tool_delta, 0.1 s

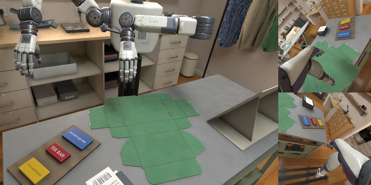R -429 388 741, 1 100 0, 11 0 -99, 96, tips 15 -12 123, 21 106 124, 4 106 125, -13 107 122, -28 104 102. L -35 375 729, 1 100 0, -11 0 99, 96, tips 15 12 123, 21 -106 124, 4 -106 125, -13 -107 122, -28 -104 102. Base. Camera 562, 5 54 84, 100 -10 0

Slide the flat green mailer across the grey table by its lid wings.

R503499498500499500500 L497501499500501500500 B499502502
